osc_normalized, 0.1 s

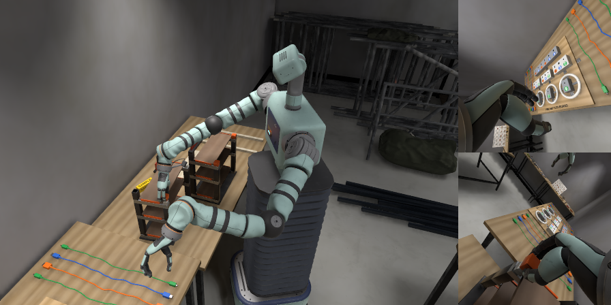R 557 81 304, 0 0 -100, 37 93 0, 20, tips 12 22 104, 17 54 106, 3 55 105. L 565 543 432, -5 45 -89, -99 -13 -2, 44, tips 13 -11 105, 18 -67 105, 4 -67 105. Base. Camera 461 1196 1336, -13 -80 -59, -99 15 1

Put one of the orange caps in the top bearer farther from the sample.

[-0.001, 0.000, -0.016, 0.000, 0.000, 0.000, 0.87, 0.000, 0.000, 0.000, 0.000, 0.000, 0.000, 0.000, 0.000, 0.000, 0.000, 0.000, 0.000, 0.000, 0.000, 0.000, -0.09, 0.000, 0.000, 0.000, 0.000, 0.000, 0.000, 0.000, 0.000, 0.000, 0.000, 0.000, 0.000]
